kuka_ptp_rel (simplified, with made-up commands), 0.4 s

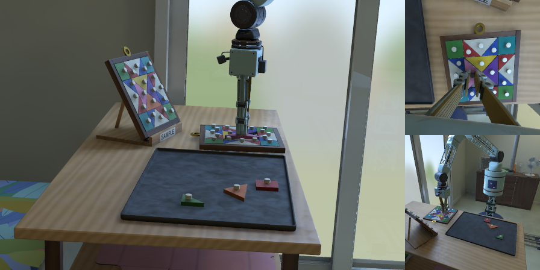R joints 23 61 89 0 30 -14, 821 -340 815, 0 0 -100, -17 -99 0, 13. Torso joints 242. Camera 863 1669 1293, 4 -97 -25, -100 -5 4

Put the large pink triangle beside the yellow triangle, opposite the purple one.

PTP_REL {A1 -0.17, A2 0.85, A3 -0.52, A4 0.00, A5 -0.32, A6 0.17}
GRIP(8.9)
